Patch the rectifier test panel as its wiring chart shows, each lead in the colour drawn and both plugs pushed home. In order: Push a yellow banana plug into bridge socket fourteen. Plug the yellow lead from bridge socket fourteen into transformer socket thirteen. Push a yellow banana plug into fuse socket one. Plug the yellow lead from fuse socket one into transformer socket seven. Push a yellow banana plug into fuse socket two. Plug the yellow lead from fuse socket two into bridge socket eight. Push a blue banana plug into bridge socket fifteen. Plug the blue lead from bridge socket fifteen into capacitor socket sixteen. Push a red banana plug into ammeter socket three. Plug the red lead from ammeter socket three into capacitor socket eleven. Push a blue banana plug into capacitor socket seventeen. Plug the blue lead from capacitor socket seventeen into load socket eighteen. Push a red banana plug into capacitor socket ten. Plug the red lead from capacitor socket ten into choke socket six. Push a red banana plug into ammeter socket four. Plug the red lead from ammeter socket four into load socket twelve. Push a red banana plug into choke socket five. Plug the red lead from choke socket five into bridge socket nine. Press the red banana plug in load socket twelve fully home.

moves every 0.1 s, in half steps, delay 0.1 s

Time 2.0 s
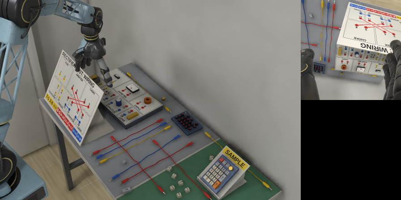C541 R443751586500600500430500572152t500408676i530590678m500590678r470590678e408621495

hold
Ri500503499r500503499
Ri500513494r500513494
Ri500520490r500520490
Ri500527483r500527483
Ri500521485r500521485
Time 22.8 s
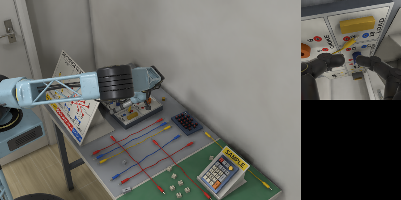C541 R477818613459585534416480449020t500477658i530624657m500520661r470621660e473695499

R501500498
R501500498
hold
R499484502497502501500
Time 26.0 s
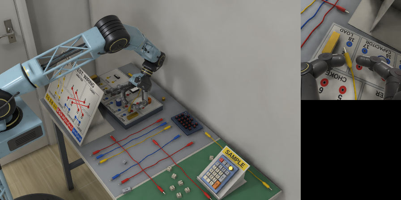C541 R476823613453571447417484553019t500477658i530625657m500520661r470621660e464696577

R503498499
hold
hold
hold
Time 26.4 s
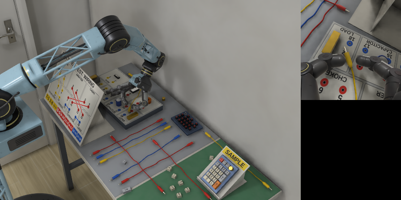C541 R476823613453571447416484553019t500477658i530625657m500520661r470621660e464696577

R500510500
R502520501
R502524501
R502520501500498500500
hold
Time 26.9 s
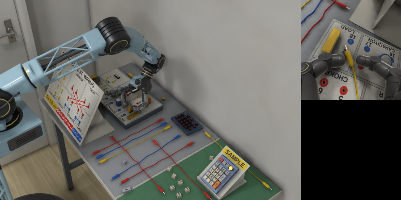C541 R477826614453571447416484553019t500477658i530625657m500520661r470621660e465699578

Rm500500499
R498506499500500500500t500501501m500496500r500504497
R497506501t500503501m500495500
R497500501t500503501m500495500
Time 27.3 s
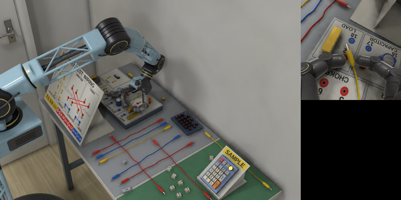C541 R477827613454571447416485552016t500479657i530625657m500518660r470623659e465699578

R497492501t500504501m500495500e503498492
R497478501t500504500m500495500
R498462499t500504500m500495500
R499462502t500504500m500495500
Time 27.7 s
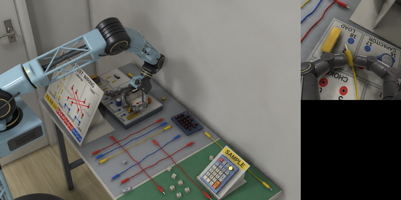C541 R477824613454571447416484552006t500482658i530625657m500512660r470625657e464696577

R500480500t500504500m500495500
Rt500505500
Rt500505500
Rt500505499
